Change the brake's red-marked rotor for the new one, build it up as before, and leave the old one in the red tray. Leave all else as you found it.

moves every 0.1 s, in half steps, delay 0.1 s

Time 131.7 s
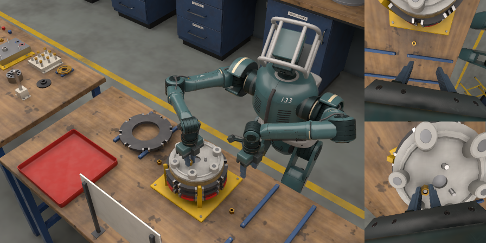C543 R496829544500600500561500579018e481784618 L553817522500600500573500568058e624746504

R502498500500382500500
R502498500500382498500
R502498500502382500500
R502498500500382500500
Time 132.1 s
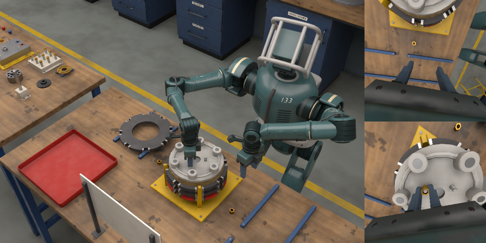C543 R496829544500600500477500597018e481785617 L553817522500600500573500568058e624746504

R502498502500380498500e500496500
R502498502502382500500
R502498502502382500500
R502498502500382498500
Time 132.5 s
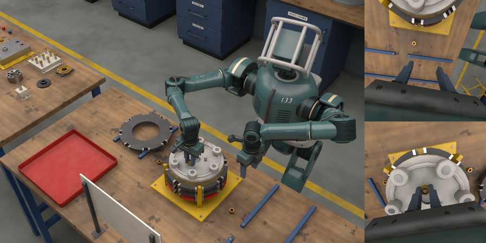C543 R496829544500600500415500553018e481785618 L553817522500600500573500568058e624746504

R502498502500390498511
R502498502502432500500
R502500502502476500500
hold
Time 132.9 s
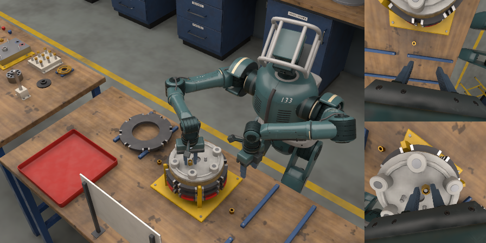C543 R497828544500600500400500491029e481785617 L553817522500600500573500568058e624746504

R498502500500508500500
R500500500500550500500
R500500500500594500500
R500500500500614500500
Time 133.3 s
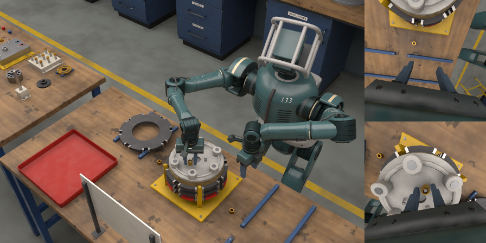C543 R496829544500600500401500517029e481786617 L553817522500600500573500568058e624746504

R500500500500618500500
R500500500500618500500e500490502
R500500500500618500500
R500498500500618500500
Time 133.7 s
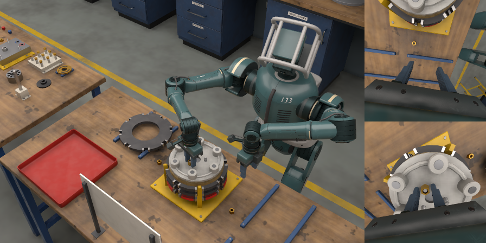C543 R496829544500600500461500592029e481784617 L553817522500600500573500568058e624746504

R500500500500618500500
R500500500500618502500
R500500500500620502500
R500500500500618500500
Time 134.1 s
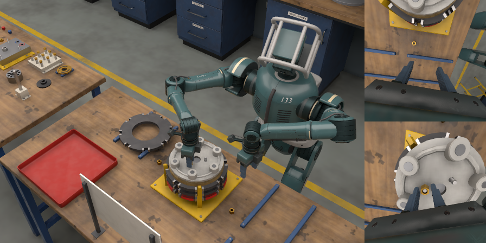C543 R496829544500600500548500588029e481784617 L553817522500600500573500568058e624746504

R500500500500618500500
R500500500500618500500
R500500500500618500500e500490502
R500500500500618500500
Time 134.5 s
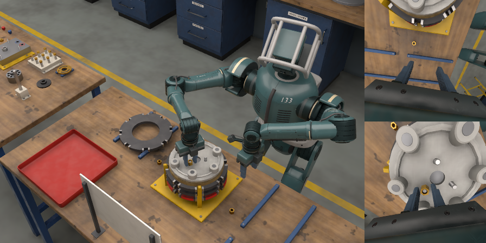C543 R496829544500600500598500518029e481783618 L553817522500600500573500568058e624746504

R500500500500618502500
R500500500500618502500
R500500500500618500500
R500500500500618500500
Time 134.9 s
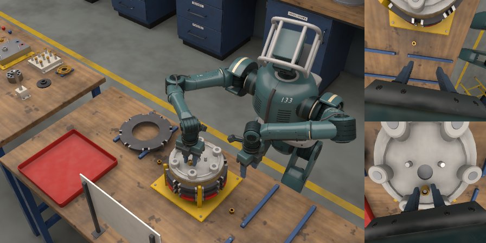C543 R497829544500600500582500443029e481782618 L553817522500600500573500568058e624746504

R500500500500618500500
R500500498500618500500
R500500500500618500500e502486498
R500500500500618500500
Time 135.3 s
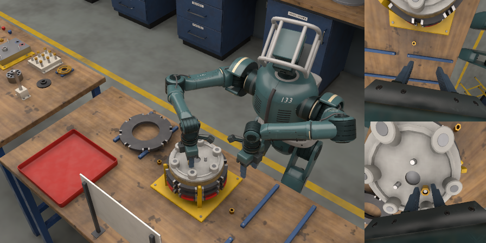C543 R496829544500600500507500400029e481782618 L553817522500600500573500568058e624746504

R500498500500610500471
R500500500500568500500
R500500500502524500500
hold
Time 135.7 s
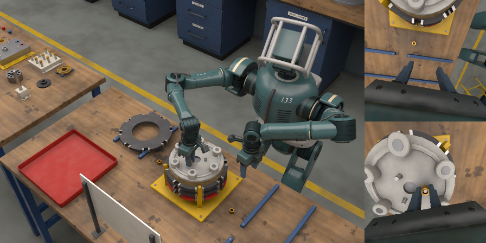C543 R496829544500600500446500416019e482780618 L553817522500600500573500568058e624746504

hold
hold
R500500502500454500500
R500500502500408500500
R500500502500392500500
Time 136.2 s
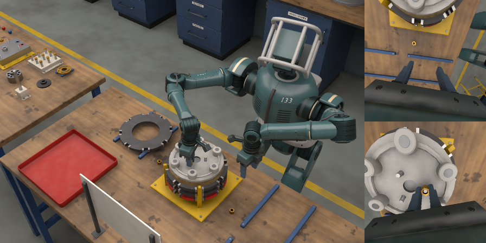C543 R496829544500600500477500403018e482781618 L553817522500600500573500568058e624746504

R500500502500390500500
R500500500500390500500
R500500500500390500500
R500500500500390500500
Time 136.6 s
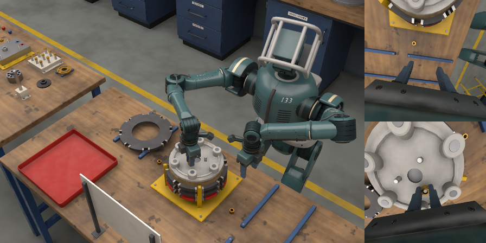C543 R496828544500600500556500417018e481782618 L553817522500600500573500568058e624746504

R500500500500390500500
R500500500500390500500
R500500500500390498500
R502500498500390498500
